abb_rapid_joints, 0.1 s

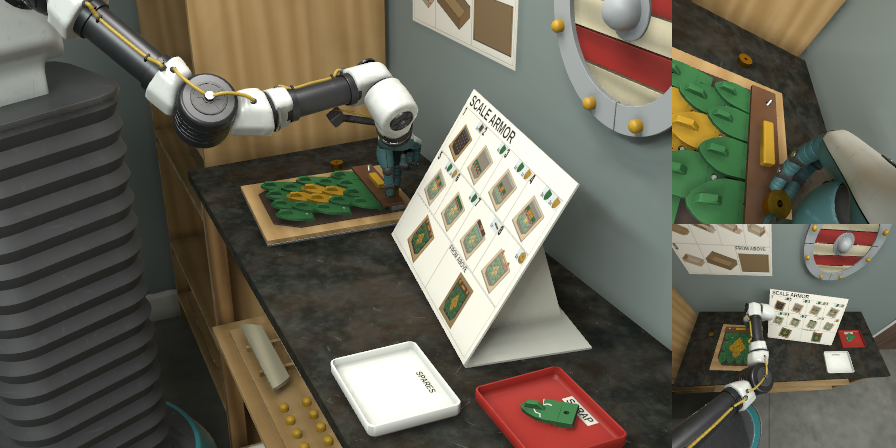R joints 19 47 68 74 -72 -57, 462 -508 56, 1 0 -100, 80 60 1, 20, tips 15 28 124, 23 62 125, 6 64 125, -10 43 56, -22 42 51. Torso joints 456. Base. Camera -675 -1574 748, 61 66 -44, 72 -69 -4
MoveAbsJ [19.1,47.2,68.4,74.4,-71.6,-56.7], vmax, fine, tool0;
g_MoveTo 19.6;
Set_thumb [15.1,28.0,124.4];
Set_index [23.5,61.8,125.3];
Set_middle [6.2,63.5,125.0];
Set_ring [-10.5,42.8,55.8];
Set_little [-21.9,41.7,51.0];
Set_torso [456.0];
Set_base [0.0,0.0,0.0];

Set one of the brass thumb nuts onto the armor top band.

MoveAbsJ [19.4,46.9,67.8,74.1,-71.6,-57.1], vmax, fine, tool0;
g_MoveTo 4.9;
Set_thumb [16.3,40.0,121.4];
Set_index [22.4,55.7,123.4];
Set_middle [6.1,58.8,123.3];
Set_ring [-10.7,43.2,55.5];
Set_little [-21.4,41.6,50.9];
Set_base [0.0,-0.1,0.0];
